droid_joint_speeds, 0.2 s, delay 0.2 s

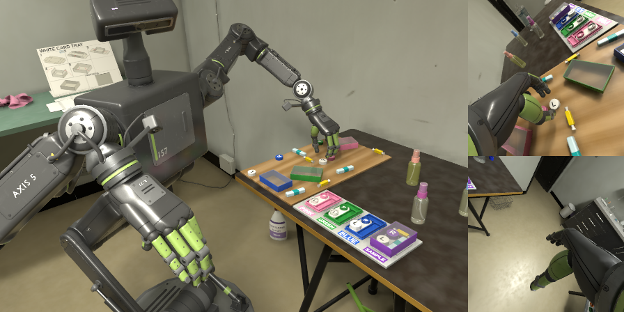R joints 47 75 -12 130 77 -98 42, 379 -327 249, 0 0 -100, 100 0 0, 96, tips 15 -12 123, 21 106 124, 4 106 125, -13 107 122, -28 104 102. L joints 31 112 -65 114 125 -21 -39, 327 474 53, 0 0 -100, -94 34 0, 36, tips 15 -21 125, 23 -72 126, 6 -72 125, -10 -41 66, -21 -39 59. Torso joints 300. Base. Camera 709 -628 620, -51 74 -44, 84 53 -8

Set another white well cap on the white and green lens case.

[0.00, 0.00, 0.00, 0.00, 0.00, 0.00, 0.00, 0.00, 0.000, 0.000, 0.000, 0.000, 0.000, 0.000, 0.000, 0.000, 0.000, 0.000, 0.000, 0.000, 0.000, 0.000, 0.000, 0.07, -0.11, -0.20, -0.05, 0.03, 0.15, -0.15, 0.63, 0.000, 0.000, 0.000, 0.000, 0.000, 0.000, 0.000, 0.000, 0.000, 0.000, 0.000, 0.000, 0.000, 0.000, 0.000, 0.000, 0.000, 0.000, 0.00]
